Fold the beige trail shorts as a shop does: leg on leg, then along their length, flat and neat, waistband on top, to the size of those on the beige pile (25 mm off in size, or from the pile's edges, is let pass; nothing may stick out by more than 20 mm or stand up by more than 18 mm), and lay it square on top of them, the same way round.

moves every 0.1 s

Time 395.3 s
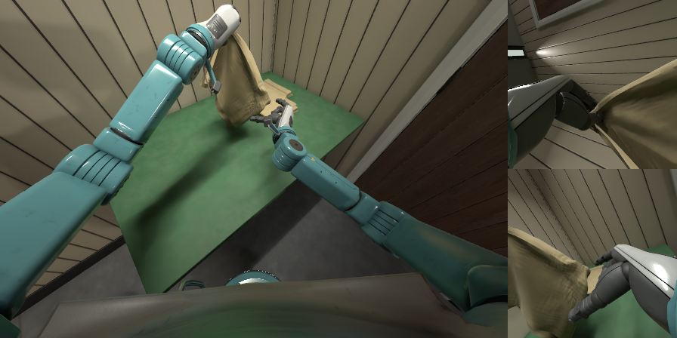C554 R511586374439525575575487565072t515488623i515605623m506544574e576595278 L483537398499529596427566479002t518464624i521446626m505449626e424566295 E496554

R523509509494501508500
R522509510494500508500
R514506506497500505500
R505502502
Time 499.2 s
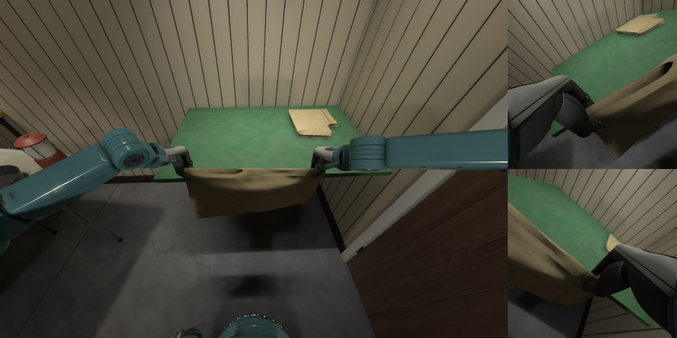C545 R550602348491599509496491600000t515537625i517552626m506545562e612528282 L447601348526596500501500400000t516477623i520461621m505461621e383565272 E500545

hold
R500500500
hold
hold
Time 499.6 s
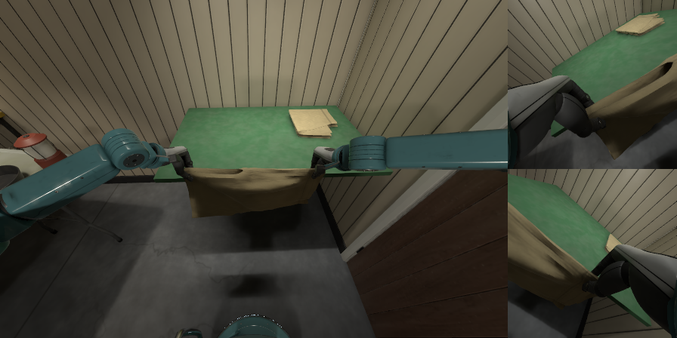C545 R550602348491599509496491600000t515537625i517552626m506545562e612528282 L447601348526596500501500400000t516476623i520461621m505461621e383565272 E500545

hold
hold
R502505504498500501500 L500505505499500500500
R503511509497500501500 L501511510498500500500
R503514512497501501500i507467482 L502514512498500500500
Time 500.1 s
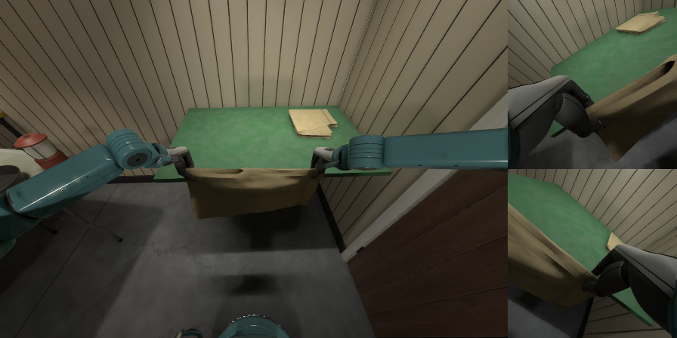C545 R550604350490599506496493600000t515537625i517552626m506545562e611529283 L447604350526596499501498400000t516477623i520461621m505461621e384566273 E500545

R503514512497501500500 L502514512498500500500
R503513512497500500500 L502514511498499500500
R504513512498500501500 L502513511498499500500
R504513512498500501500 L502513511497499500500
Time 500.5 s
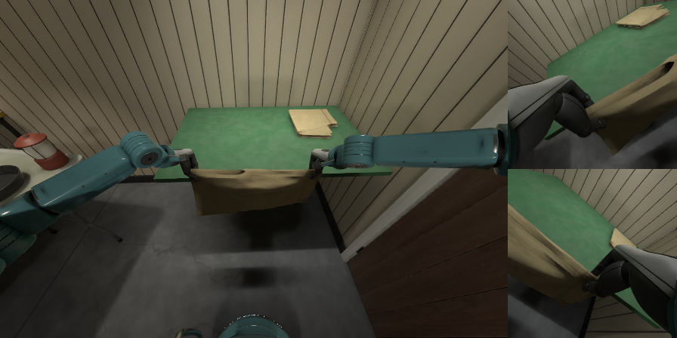C545 R552610355489599502497497600000t515536625i517551626m506545562e608531286 L448610355526596496502495400000t516476623i520461621m505461621e389568276 E500545

R503514511497500501500e494511506 L502513511
R503513511497500501500 L502513511498500499500
R503513511497500500500 L502513511498500499500
R503513511497500500500 L502513511498499500500
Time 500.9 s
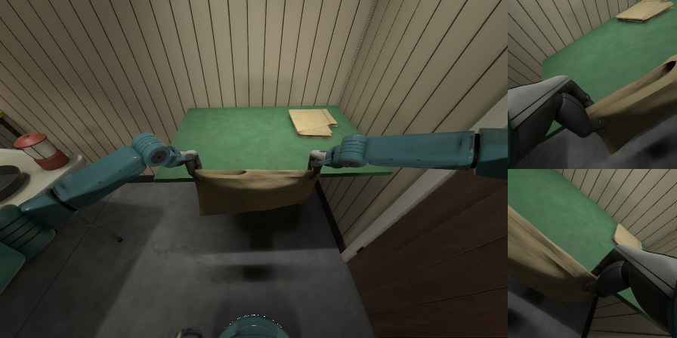C545 R553616360488599498496502600000t515536625i517551626m506545562e605535289 L449615360527596492502492400000t516476623i520461621m505461621e393570280 E500545

R503514511497500501500 L501514511498499500500
R504514512498500501500 L502513511498500500500
R504514512498500500500 L502513511498500500500
R503513511497500500500 L501513511497499500500
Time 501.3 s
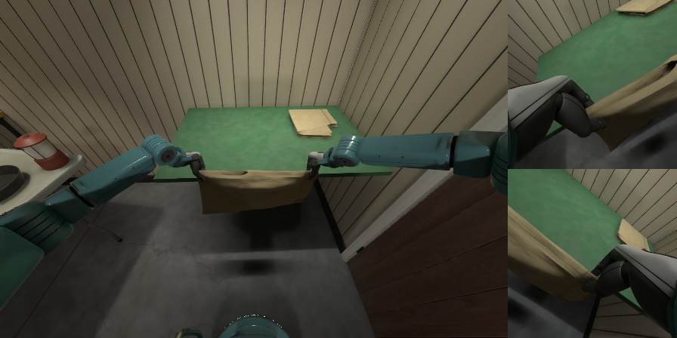C545 R554622365487599494496506600000t515536625i517551626m506545562e601538292 L450622364527596489503488401000t516476623i520461621m505461621e398572283 E500545

R503512510497500501500 L501512511
R502507507 L501507507
hold
hold
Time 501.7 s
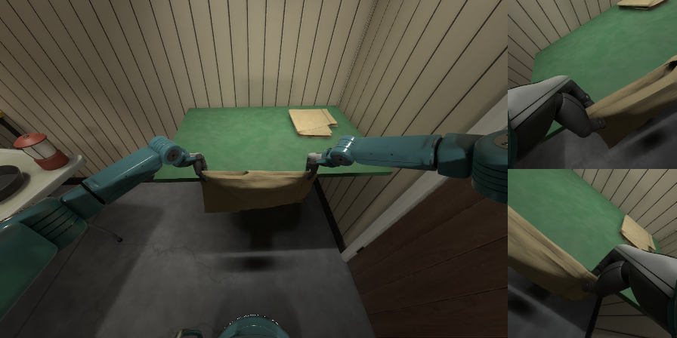C545 R555625367486599491496509600000t515536625i517551626m506545562e598541294 L451625367527596488503486401000t516476623i520461621m505461621e402573285 E500545

hold
L500500500
L500500500499500500500
hold
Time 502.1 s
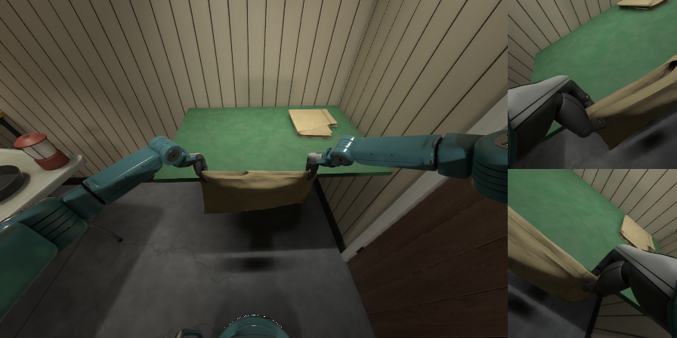C545 R555625367486599491496508600000t515536625i517551626m506545562e598541294 L451625367527595488504486401000t516476623i520461621m505461621e402573285 E500545

L500499500500500500500 B505500500
B516501500
B530501500
B543501500
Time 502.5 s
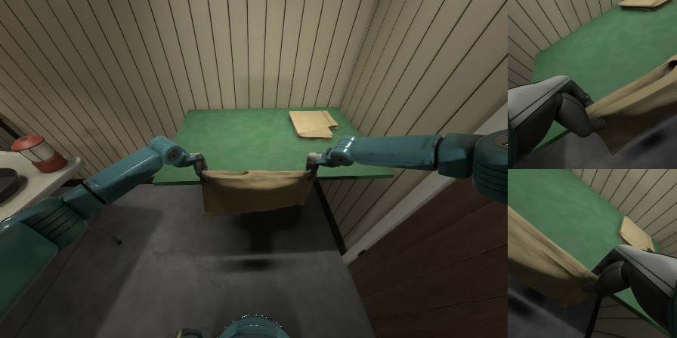C545 R555625368486599492496508600000t515536625i517551626m506545562e598541295 L451625367527596488504487401000t516476623i520461621m505461621e402573286 E500545

B552502500
B557503500
B559502500
L499499501i498512493 B557502501
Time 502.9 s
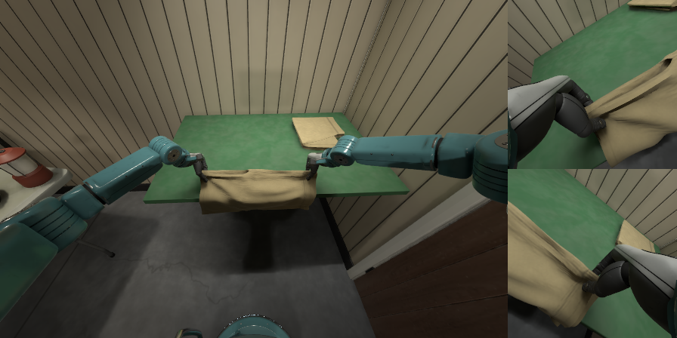C545 R555625367486599491496508600000t515536625i517551626m506545562e598541294 L451625367527595488504486401000t516476623i520461621m505461621e402573285 E500545

B551502501
B541502500
B529501500
B515500500
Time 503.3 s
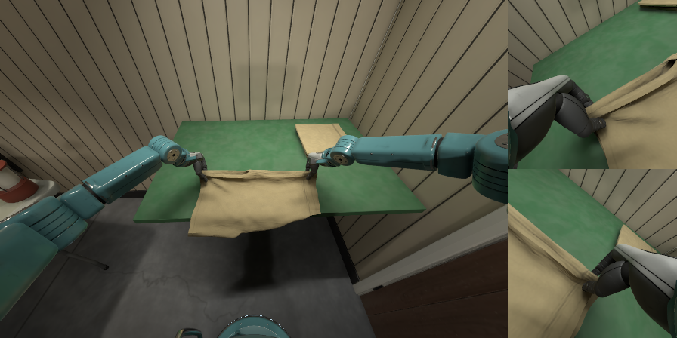C545 R555625367486599491496509600000t515536625i517551626m506545562e598541293 L451625367527595487504486401000t516476623i520461621m505461621e402572285 E500545

hold
hold
hold
hold
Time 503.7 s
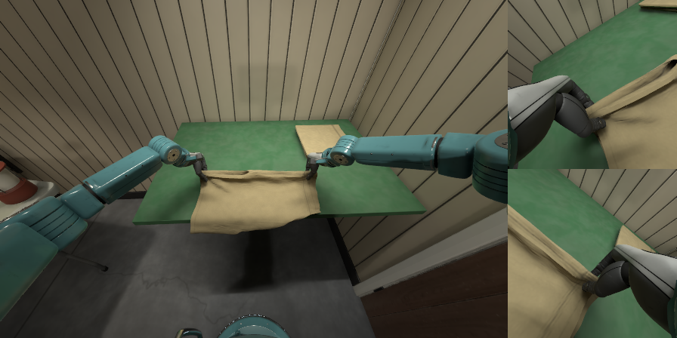C545 R555625368486599491496508600000t515536625i517551626m506545562e598541294 L451625367527596488504486401000t516476623i520461621m505461621e402573286 E500545

hold
hold
hold
L500500500
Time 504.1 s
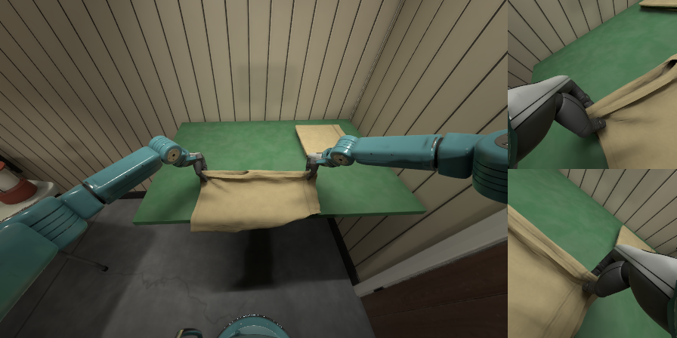C545 R555625368486599491496508600000t515536625i517551626m506545562e598541294 L451625367527595488504486401000t516476623i520461621m505461621e402573285 E500545

hold
hold
hold
R500500500
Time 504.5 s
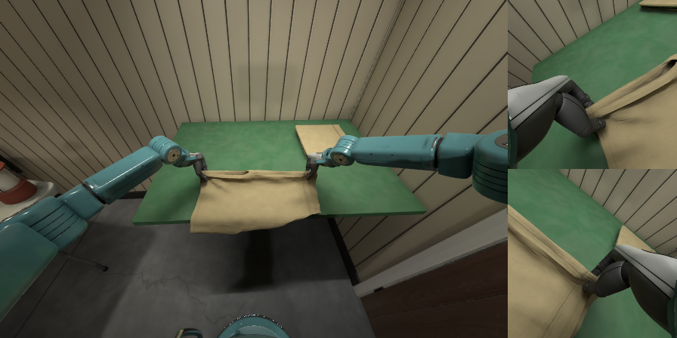C545 R555625368486599491496508600000t515536625i517551626m506545562e598541294 L451625367527595488504486401000t516476623i520461621m505461621e402573285 E500545

hold
hold
hold
hold
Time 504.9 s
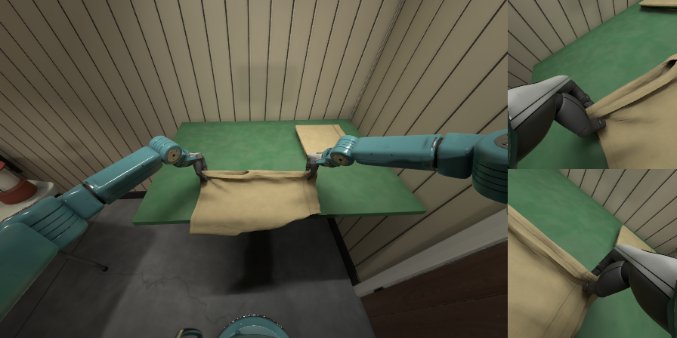C545 R555625368486599491496508600000t515536625i517551626m506545562e598541294 L451625367527595488504486401000t516476623i520461621m505461621e402573285 E500545

hold
R500505502497500500500 L500504503498500500500
R500509505494500499500 L500509506495500500500
R500511507493500499500 L500511508494500500500
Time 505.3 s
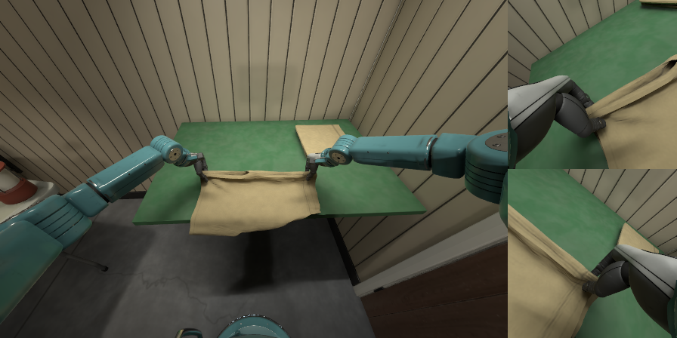C545 R555627368486598487496513599000t515536625i517551626m506545562e595543295 L451627368527595484504483402000t516476623i520461621m505461621e405573287 E500545

R500510506493500500500 L500510507494500500500
R500509505493500500500 L500508506495500500500
R500507505493500499500 L500507506495500500500
R500507506493500499500 L499507505494500500500
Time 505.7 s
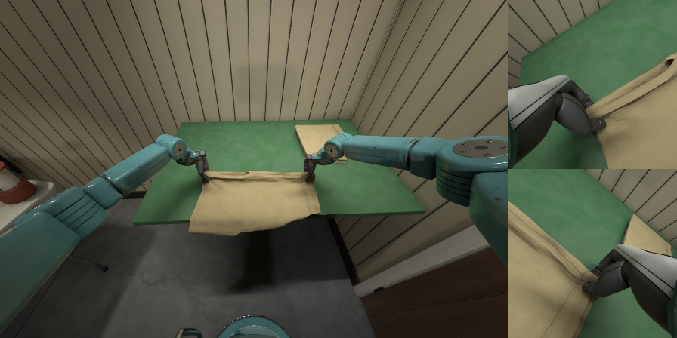C545 R555631370487596477496523597000t515536625i517551626m506545562e589548298 L451631371527593476503475403000t516476623i520461621m505461621e412572291 E500545

R499506506493500499500 L500505505494500500500
R500504506493500499500 L500504504495500500500
R500502505494500500500i507468482 L500502503495500500500t501477494i498512493
R499501504496500500500t503524489i504479489m500500503 L500501502t501482496i500503498m500494501
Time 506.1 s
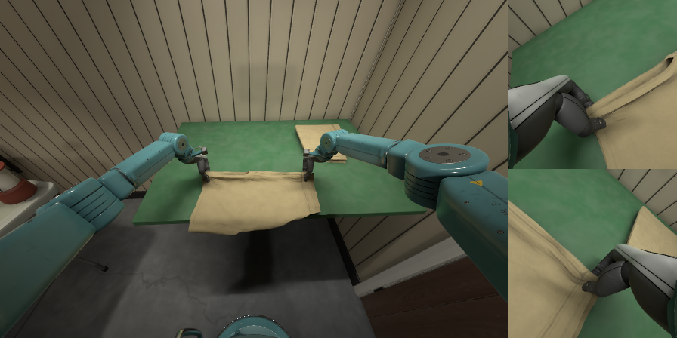C545 R555633372487594467497533594000t515536625i517551626m506545562e580554300 L451632372527591469503467406000t516476623i520461621m505461621e419569295 E500545

R499500504t501503497i500501498m500499506 Lt499493500i501484504m499481504
R500500504t501488500i499516500m500499510 Lt499500500i501472504m499469505
R500500504t500486500i498519500m500499509 L499499501t499503501i498472503m499475503
R500499505t500484500i498519499m500498504 Lt499506501i498480500
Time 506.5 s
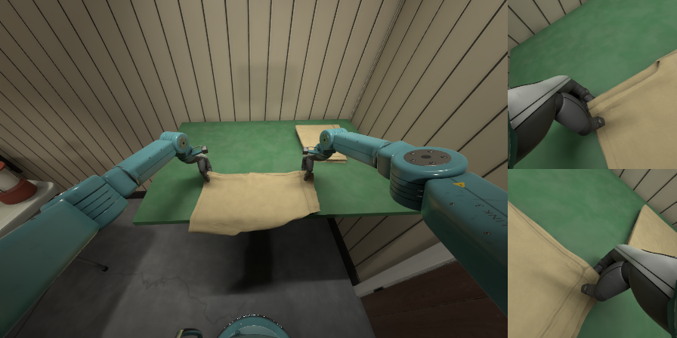C545 R554633374487593466497534594009t515529624i516563625m506544572e575555301 L451632372527591468503466406023t516474624i522438625m504434626e420569295 E500545

R500499505t500493500i499509500m500500502 Li499491500
R499499504t500498500i500501500m500500501 Lt500501500i500498500
R499499503t500501500
R500499502 L500500501
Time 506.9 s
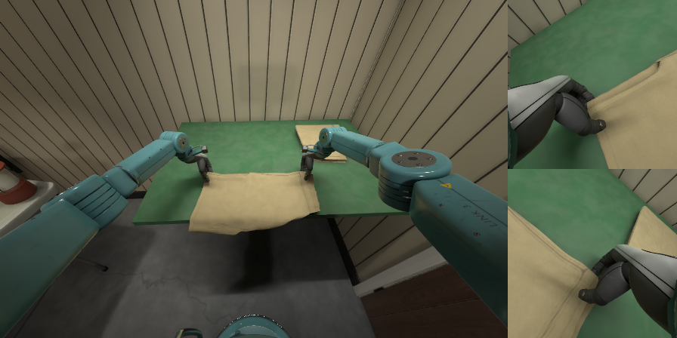C545 R554632375488593466497534594020t515522624i515572625m506543574e570557301 L451632372527591468503466406033t515477624i521429625m504429625e420569295 E500545

Rt500501500
hold
hold
hold
R500499501505500500500t500494500i500506500 L500499500505500501500t500506500i500494500m500495500
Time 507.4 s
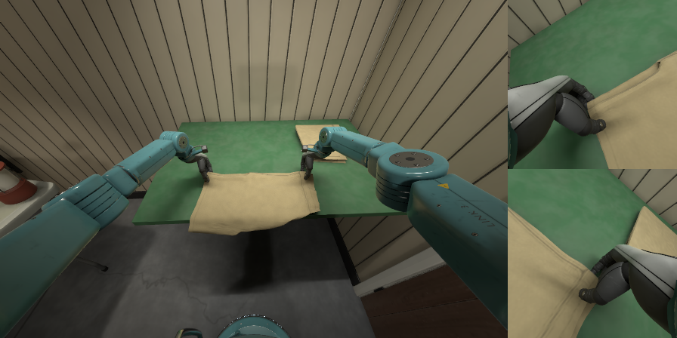C545 R554632376488593466497534594019t515523624i515571625m506543574e570557301 L451632373527591468503466406032t515477624i521430625m504429625e421568296 E500545

R500499501510500500500t500492500i500507500 L501499499510500502500t500508500i500492500m500492500
R500499498512500501500e536483495 L501499498511500502500
R499499498512500501500i500503500 L501499499511500501500
R500499499511500501500 L501500500512500501500
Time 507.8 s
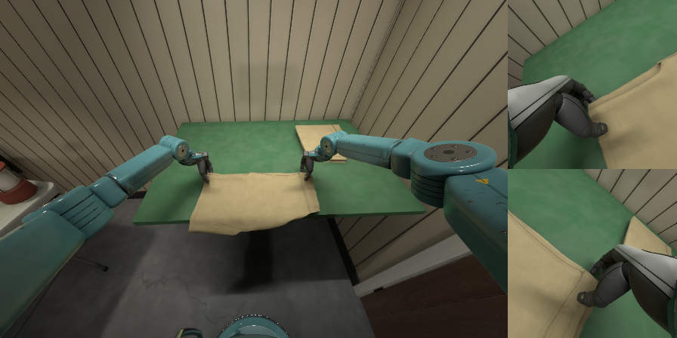C545 R554632376487597481497519598029t515516624i515578625m506543574e583551300 L451632373525595482504481402047t515484624i521422625m504422625e412572291 E500545

R500500499511500501500 L501500500512500501500
R500500498512500501500 L501500499511500501500
R499500498512500501500e515496494 L500500499511500502500
R499500499511500501500 L501500500512500502500
